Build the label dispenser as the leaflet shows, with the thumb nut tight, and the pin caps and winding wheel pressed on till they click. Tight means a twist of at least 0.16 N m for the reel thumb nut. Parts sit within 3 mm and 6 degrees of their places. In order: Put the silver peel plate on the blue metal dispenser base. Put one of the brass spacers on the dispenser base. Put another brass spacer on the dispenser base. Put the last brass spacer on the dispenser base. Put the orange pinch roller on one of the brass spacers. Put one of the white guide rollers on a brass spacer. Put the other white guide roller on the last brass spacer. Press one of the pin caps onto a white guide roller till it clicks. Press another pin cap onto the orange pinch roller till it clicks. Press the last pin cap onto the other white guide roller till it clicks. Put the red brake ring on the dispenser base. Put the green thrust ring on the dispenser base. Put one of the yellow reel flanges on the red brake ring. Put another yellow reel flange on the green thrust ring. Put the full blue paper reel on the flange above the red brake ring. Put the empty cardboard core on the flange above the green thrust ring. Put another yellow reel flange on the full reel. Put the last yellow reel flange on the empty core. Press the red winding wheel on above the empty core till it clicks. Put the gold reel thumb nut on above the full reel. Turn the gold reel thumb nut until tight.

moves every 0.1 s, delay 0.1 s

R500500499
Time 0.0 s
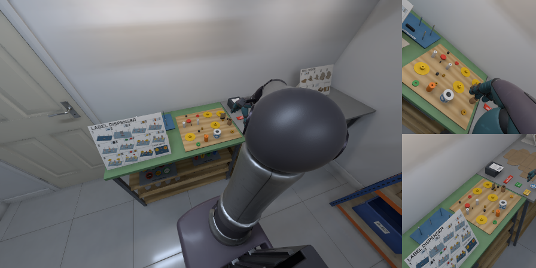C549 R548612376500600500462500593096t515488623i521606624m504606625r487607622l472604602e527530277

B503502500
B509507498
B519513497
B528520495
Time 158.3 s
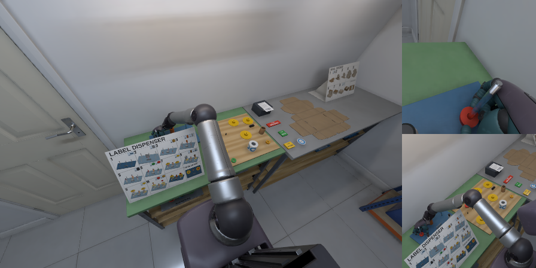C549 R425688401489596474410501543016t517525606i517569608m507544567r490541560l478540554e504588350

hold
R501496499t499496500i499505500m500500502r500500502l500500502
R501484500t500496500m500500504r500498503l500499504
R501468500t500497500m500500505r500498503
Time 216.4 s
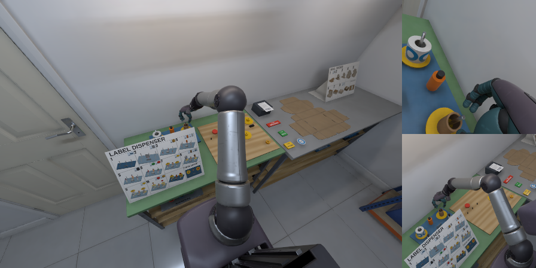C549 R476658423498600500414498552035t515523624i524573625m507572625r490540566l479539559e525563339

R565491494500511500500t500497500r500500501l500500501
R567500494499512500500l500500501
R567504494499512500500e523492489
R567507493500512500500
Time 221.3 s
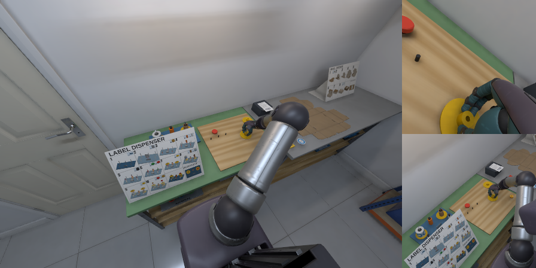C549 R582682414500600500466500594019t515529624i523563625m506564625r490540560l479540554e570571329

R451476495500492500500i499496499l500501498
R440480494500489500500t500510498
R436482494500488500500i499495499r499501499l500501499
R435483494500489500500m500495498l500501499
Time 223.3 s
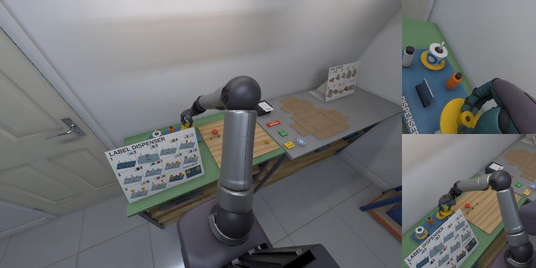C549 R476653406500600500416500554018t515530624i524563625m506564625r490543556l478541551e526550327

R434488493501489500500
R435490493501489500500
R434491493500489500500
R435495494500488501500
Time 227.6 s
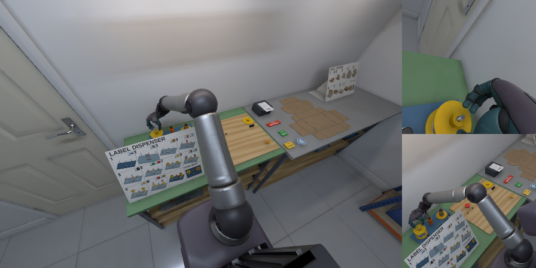C549 R429657402500600499404500529034t514522624i524572625m506572625r490541563l478540557e503563335

R561489517500516500500r500500502
R564495518500517500500r500499501l501500501
R565499519500517500500
R565501519500517500500l501499500
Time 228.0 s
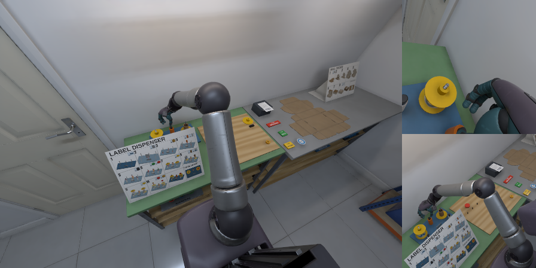C549 R448652408500600499411500546034t514522624i524572625m506572625r490541566l478540559e511556331

R565502518500517500500
R565504518500517499500
R565505518500516499500
R564505519500516500500
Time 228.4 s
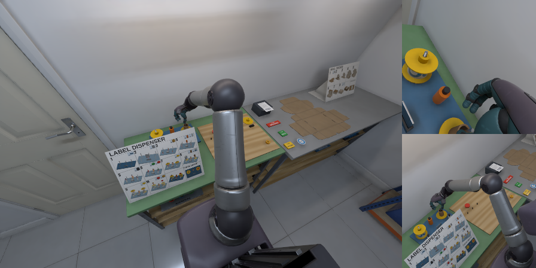C549 R471653415499600499423500563034t514522624i524572625m506572625r490540566l479539559e519554330

R565505518500517500500
R564506518500517500500
R564506518500517499500
R564507518500517499500e512506506
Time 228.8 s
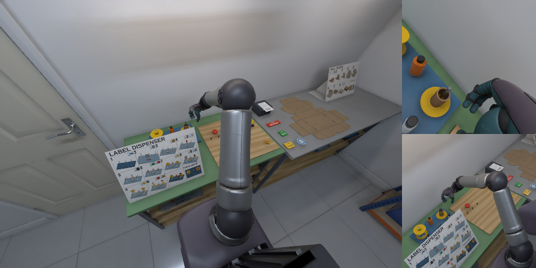C549 R493655422499600499437500578034t514522624i524572625m506572625r490540566l479539559e526554331

R564507518500517500500e511508507
R564507518501517500500
R564507518501517500500
R564507518501516499500
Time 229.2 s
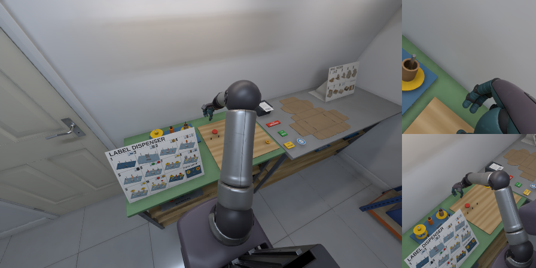C549 R516657429499600499455501589034t514522624i524572625m506572625r490540566l479539559e531556333

R564507517500517499500
R563507518500517499500
R563507518500517500500
R563508518501516500500
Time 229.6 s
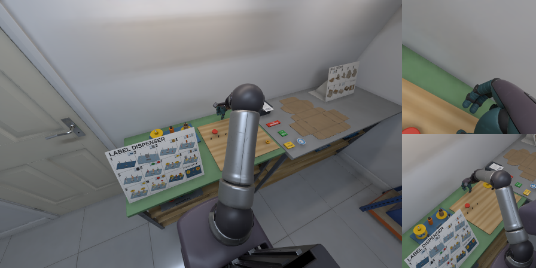C549 R538660436500600499474501596034t514522624i524572625m506572625r490540566l479539559e536561337

R564508517501517500500
R563508517501517499500
R563507518500517499500
R563507518500516499500
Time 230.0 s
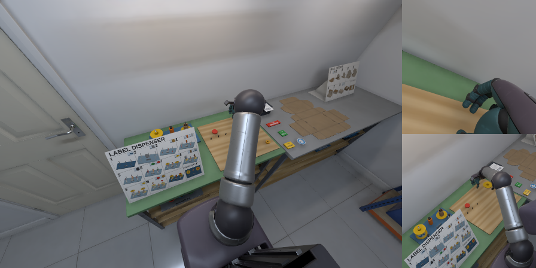C549 R560663442499600499494501600034t514522624i524572625m506572625r490540566l479539559e541569342

R563507518501516500500
R562508517501517500500
R555508515501515499500
R545509513500512499500
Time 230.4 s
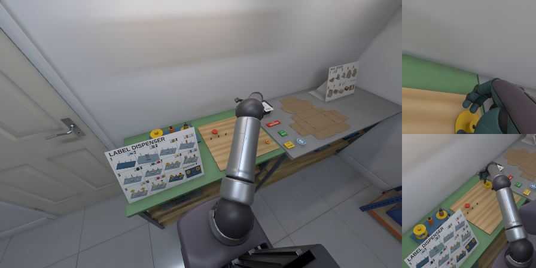C549 R583666449499600499514501599034t514522624i524572625m506572625r490540566l479539559e546582348

R530507508501508499500
R516504503
R505500500501502500500
hold
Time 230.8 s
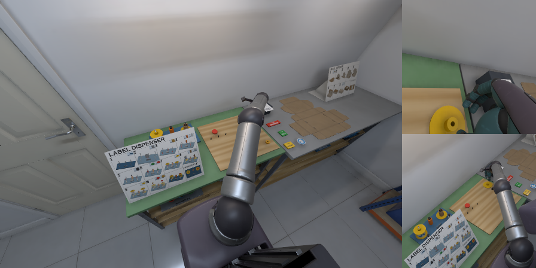C549 R595669453500600500526500597034t514522624i524572625m506572625r490540566l479539559e551593350

hold
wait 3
R498498499
hold
hold
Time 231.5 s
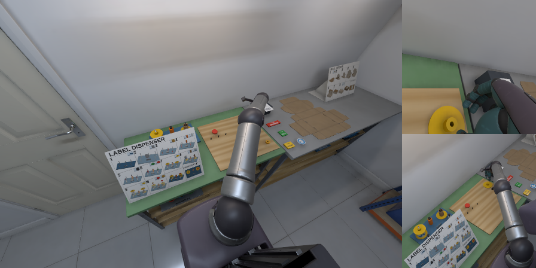C549 R596669453500600500526500596034t514522624i524572625m506572625r490540566l479539559e551593350

hold
R499509498
R499520498
R499530498
R500532499t501500500
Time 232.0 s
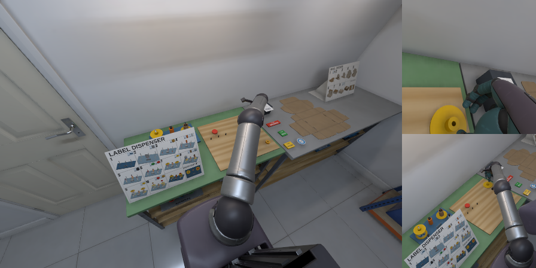C549 R595672453500600500526500597034t514522624i524572625m506572625r490540566l479539559e551594351

R500527499t501504500i500498500m500498500
R500520498t500503500i500497500m500497500
R499511498t500504500
Rt500499500i499500500m501500500
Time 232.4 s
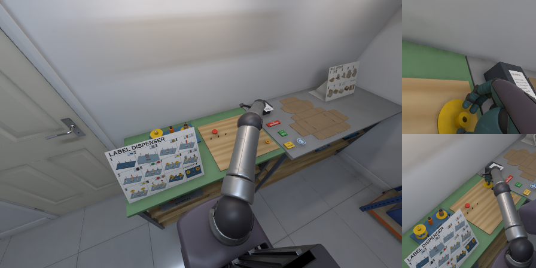C549 R595682453499600500526500597030t515525624i524570625m506570625r490540566l479539559e552600352

Rt500499500i500499500m501500500
Rt500503500i500495500m500495500
Rt500509500i500493500
Rt500504500i500495500m500495500
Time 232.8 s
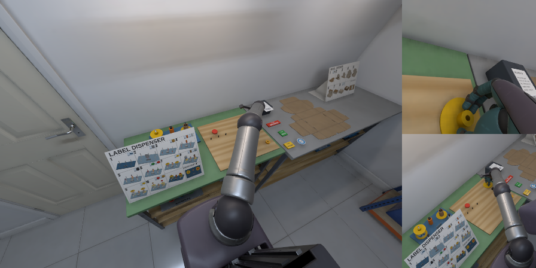C549 R595683453500600500526500596028t515525624i524568625m507568625r490540566l479539559e552601352

Ri500495500m500495500
Rt500503499i500498499m500498499
Rt501509498i499497499m500497498r500501498l500501498
Rt502514496i499496498m500496497r500500497l500500497
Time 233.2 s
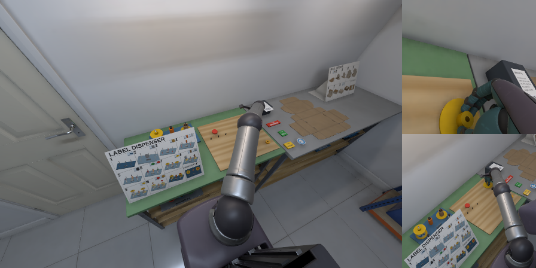C549 R595683453500600500526500597020t515528624i524563625m506564625r490540566l479539559e552601352

Rr500500497
R499497499t501512497i499494498m499494498r500500497l501500498
R493487497500498500500r500500497l501501498e493490501
R485477495500495500500m500493498r500500497l501501498
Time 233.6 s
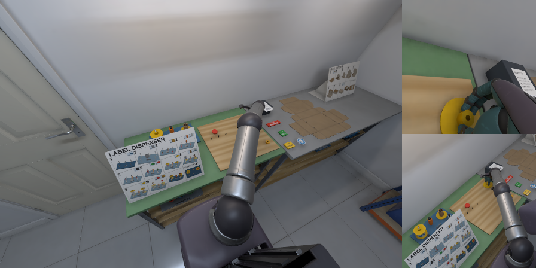C549 R595683453499600500526500597018t515530624i524564625m506564625r490540562l479539556e552601352

R468472492500490499500r500500497l500500498
R451474488500486500500
R439477485500482500500r500501497l500500498
R435478483500480500500
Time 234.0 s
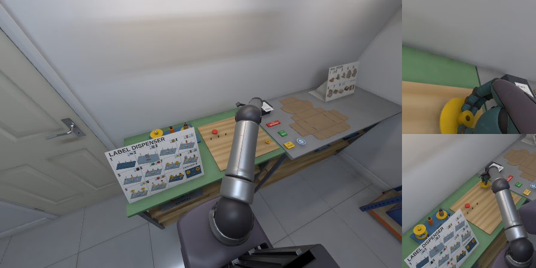C549 R583675450500600500514500599018t515530624i524563625m507564625r491540559l479540553e547589350

R435480483500480500500
R435480483500480500500r499501499l500501499
R434481483499480500500
R434480483499480500500
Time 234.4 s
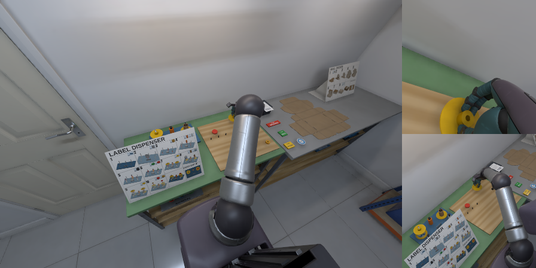C549 R560668445500600500489500599018t515530624i524563625m507564625r490541557l479541552e543574345

R435480483500480501500r500502499l500501499
R435481484500480501500
R435481483500480501500
R435482483500480500500
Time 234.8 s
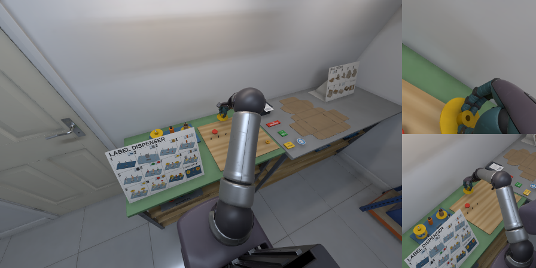C549 R537662439500600500466500594018t515530624i524563625m507564625r490543556l478542551e539565340

R435482483500480500500e481487492
R435483484499480500500
R434483484499480501500
R434484483500480501500
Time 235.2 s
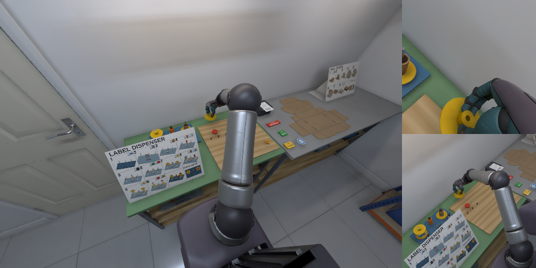C549 R514655434501600500444500583018t515530624i524563625m507564625r490543556l478542551e533560336

R435485483500480500500
R434488483500480500500
R434492484500480500500
R436497484500480501500
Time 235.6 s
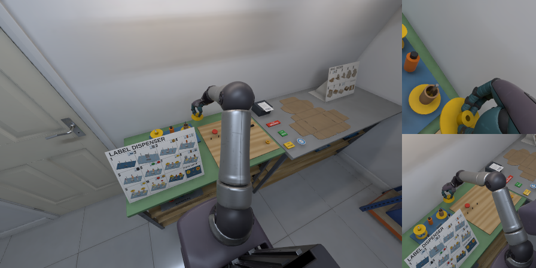C549 R491651428501600500425500566018t515530624i524563625m507564625r490543556l478542551e527558335

R449505486500484501500
R464512489500488500500
R480511494
hold
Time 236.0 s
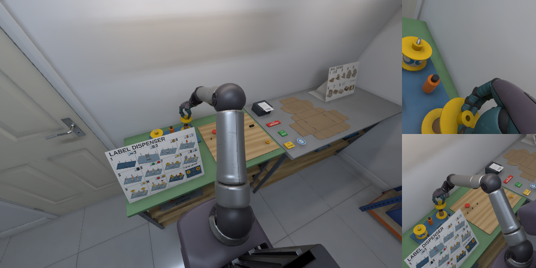C549 R474653423500600500414500551018t515530624i524563625m507564625r490543556l478542551e522560337

hold
R501500499500500501500
hold
hold
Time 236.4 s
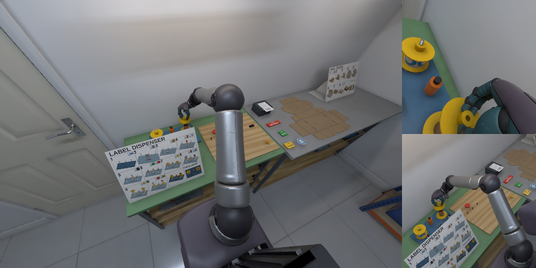C549 R473654423500600500414500550018t515530624i524563625m507564625r490543556l478542551e521561338

R501508499
R501516499
R501524499
R501525499
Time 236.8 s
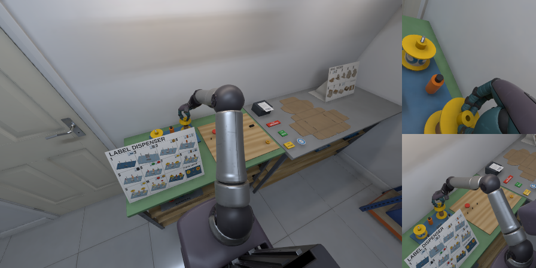C549 R473658423500600500414500550018t515530624i524563625m507564625r490543556l478542551e522562339

R501523499
R500517499
R500510499
hold
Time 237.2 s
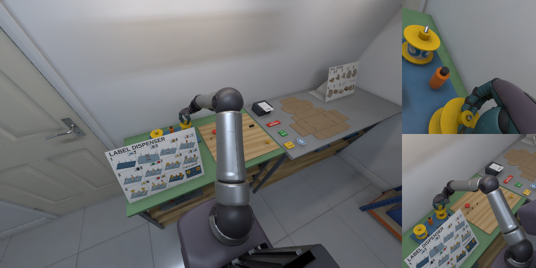C549 R473666423500600500414500550018t515530624i524563625m507564625r490543556l478542551e523566341

hold
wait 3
R501499499
R501500499
hold
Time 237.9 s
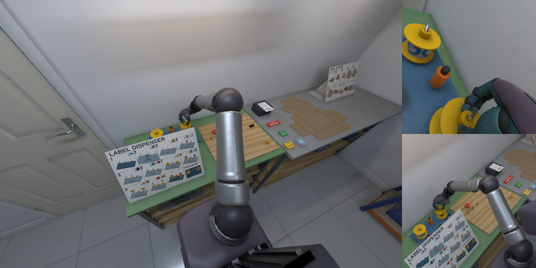C549 R473666423500600500414500550018t515530624i524563625m507564625r490543556l478542551e523567342

hold
R501499499t500506498i500497499m500497499
Rt500499500i500499500m500499500
Rt500498500i500502500m500502500
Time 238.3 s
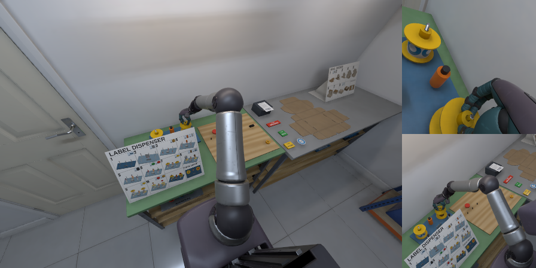C549 R473666423500600500414500550019t515530624i524563625m507564625r490543556l478542551e523567342

Rt500497500i500503500m500503500
hold
Ri500502500
R501492499t500489500i500511500m500511500r500499502l500499501
R500480500t500487500i500513500m500513500r500498506l501498506
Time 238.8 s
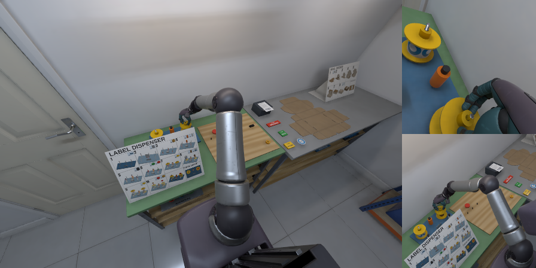C549 R473666423500600500414500550026t515526624i524567625m507568625r490543556l478542551e523567342

R507472499500499499500i500511500r500499504l500499504
R520472498500498499500r500497504l500499503e505486490
R537481496500497500500r500498504l500500502e516490492
R550493495500496500500
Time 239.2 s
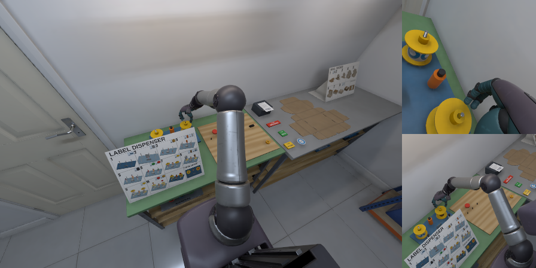C549 R477658423501600500413501549051t515514624i524580625m507580625r490540561l478540555e524563339

R558503494500495500500
R560508494500494500500r500500502l500500502
R560511494500494501500
R560514494499494501500r500501501
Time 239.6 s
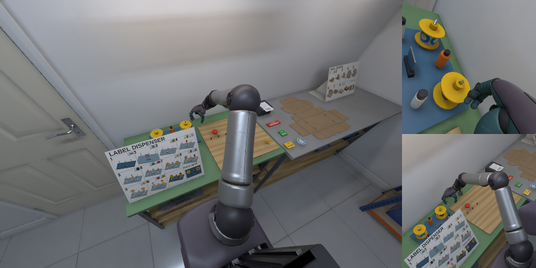C549 R497659421500600500410500544051t515513624i524580625m507580625r490539565l478540558e533562337

R560515494500494500500r500501501l501500501
R559515494500495500500l501499501
R552514494500495500500
R540514495
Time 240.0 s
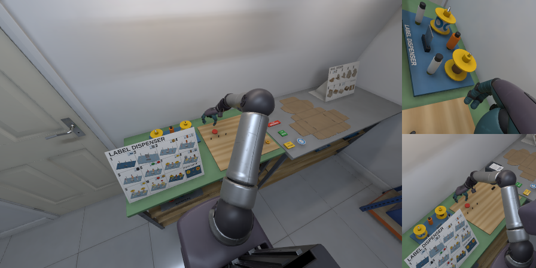C549 R517664420500600500407500537051t515513624i524580625m507580625r490540566l479539559e545565338

R526512496500497500500
hold
hold
hold
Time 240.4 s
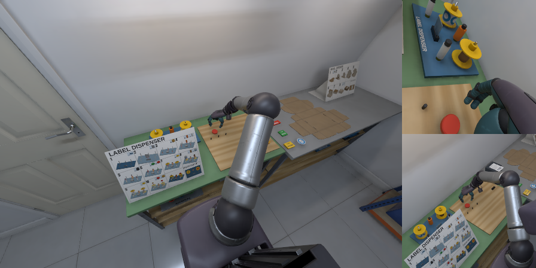C549 R526668419499600500406499534051t515513624i524580625m507580625r490540566l479539559e551569338

R500499499
hold
R500505499
R500515499
R500525499
R500531499
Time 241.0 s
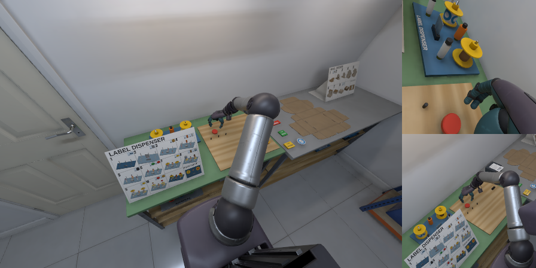C549 R526670419500600500406500534051t515513624i524580625m507580625r490540566l479539559e552570339

R500530499t500503500i500499500m500498500
R500525498t501510499i499495500m500495499r500500498l500500499
R500516498t500504500i500498500m500498500r500500499l500501500
R500507499t501510499i499494500m500495499r500500498l500500498
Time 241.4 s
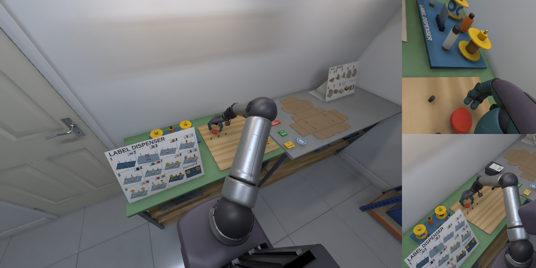C549 R526680419500600500406500534046t515517624i524579625m507578625r490540566l479539559e553576342

R499502499t499497500i500501500m500501500r500500501l500500501
Rt500496500i500501500
Rt499497501i501500500m500496501
Rt500499501i501500500m500496501
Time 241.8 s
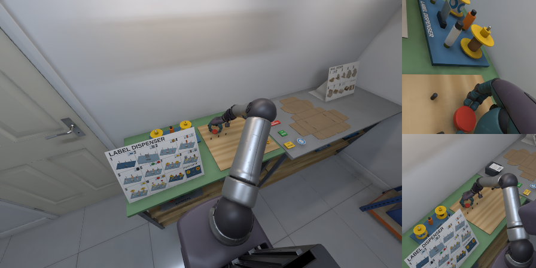C549 R526682419500600500406500534043t515519624i523577625m507577625r490540566l479539559e554577343

Rm500495500
Rt500501500
Rt500509499i499496500m500496499r500500499l500500499
Rt501517497i499491499m499493498r500500497l500500497
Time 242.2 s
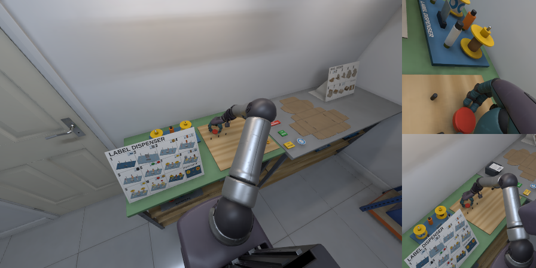C549 R526682419500600500406500534041t515518625i524577625m507572625r490540566l479539560e554577343

Rt502522495i499489498m499490497l501500497
Rt501519495m499489496r500500497
Rt501517496m500488496r500500497l501501498
Rt500513497i499494499m500490497l501500498
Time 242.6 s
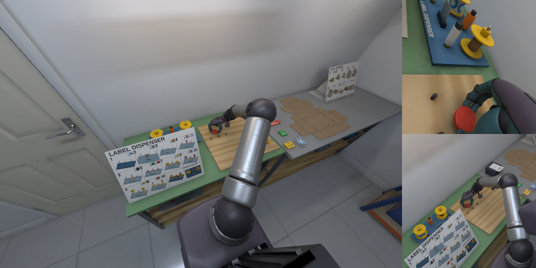C549 R526682419500600500406500534034t516523624i524572625m506572625r490540563l479539557e554577343

R498493499r500500497l500500498
R495482499500501500500r500500497l500500498e491488497
R484472500500502500500l500500498
R469467502500503500500r500501498l500501498
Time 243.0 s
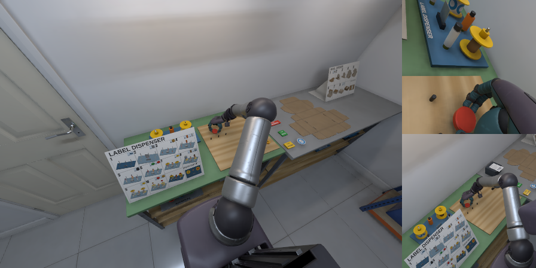C549 R526680419500600500406500535035t516522624i524572625m506571625r491540560l479540554e553576342

R456468503500504500500
R449469504500505500500
R447470504500505500500r499501499l500501499
R447470504500505500500
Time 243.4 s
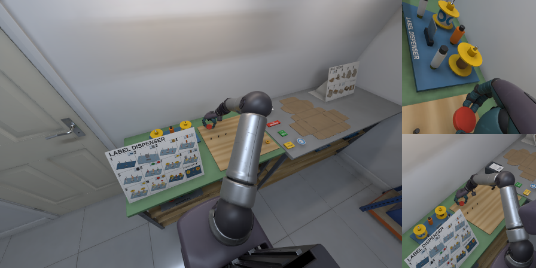C549 R513670420500600500408500539035t516522624i524572625m506571625r491541558l479541552e545568340

R447471504500505500500
R446472503500505500500t499515497r500501499l500501499
R446474504501505500500
R446476504501505500500
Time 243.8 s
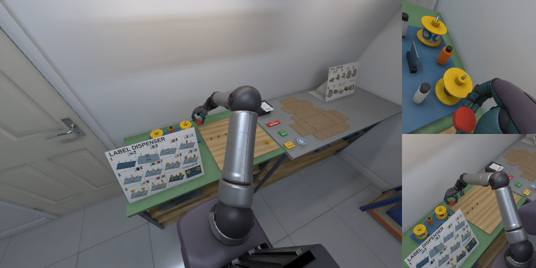C549 R494660422500600500410500544035t515522624i524572625m506571625r490542557l478542551e534563338

R451482504500505500500
R460491502500504500500
R474498501
R487500500
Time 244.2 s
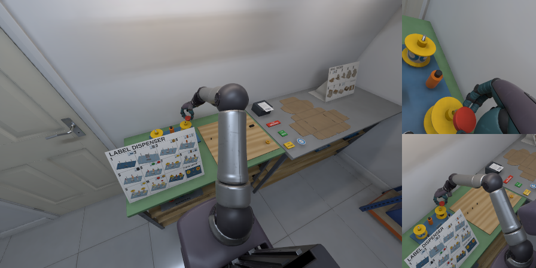C549 R476653423500600500413500549035t515522624i524572625m506571625r490542556l478542551e523561337

hold
hold
hold
R500505500
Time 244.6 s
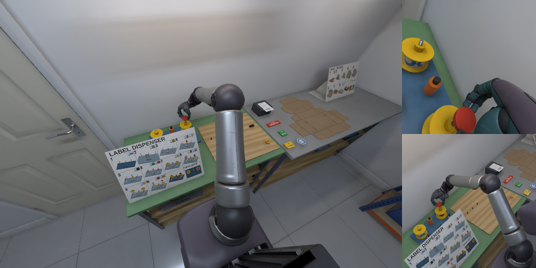C549 R473653423500600500414500550035t514522624i524572625m506571625r490542556l478542551e521561337

R500511500
R500515500
R500514500
R501512499
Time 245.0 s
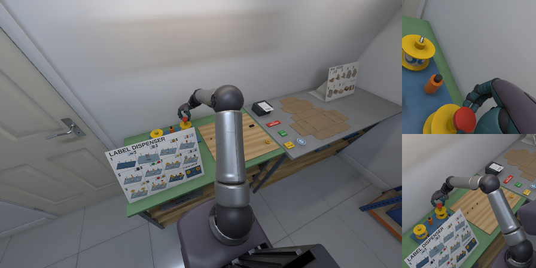C549 R473657424500600500414500550035t514522624i524572625m506571625r490542556l478542551e522563339

R501509499
R501507499
R500507499r500501499
R500507500t501518496i499493499m500490497
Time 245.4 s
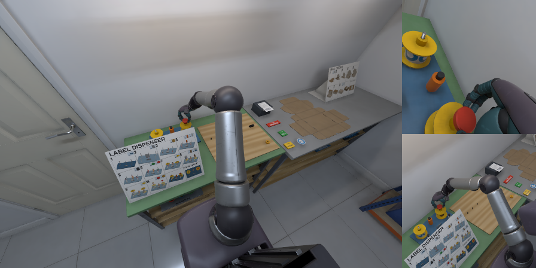C549 R473660424500600500414500550035t515521624i524572625m506571625r490542556l478542551e522564340

Rt501520495i499492499m500489497
Rt501522495m500489497
R501506499
hold
R501505499
R501501499
R501497499
